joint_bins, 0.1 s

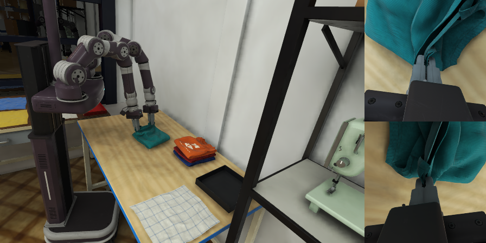R joints -49 46 39 84 -56 16 43, 347 58 79, 20 -12 -97, 84 -48 24, 4. L joints 0 36 55 73 54 15 -173, 441 144 82, 11 -21 -97, -85 49 -20, 6. Torso joints 841. Base. Camera 385 -1184 711, 18 89 -41, 98 -15 11

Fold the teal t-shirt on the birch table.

125 131 127 126 130 129 128 8 130 123 139 120 127 130 127 20 128 128 128 128
